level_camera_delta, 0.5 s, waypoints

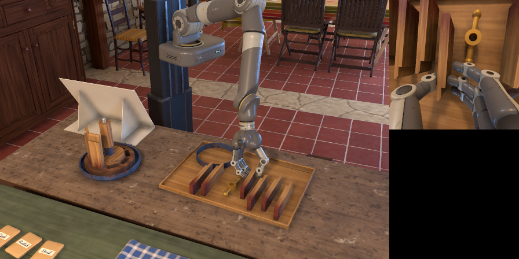R 192 916 1291, 3 94 -33, -89 17 42, 12, tips 0 -41 175, 30 4 174, 0 -6 168, -30 4 174. Base. Camera 957, -1 49 87, 100 2 0

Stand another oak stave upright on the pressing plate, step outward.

R498474497500500500488t500500501i500501501m500494496r500500500 B500500500
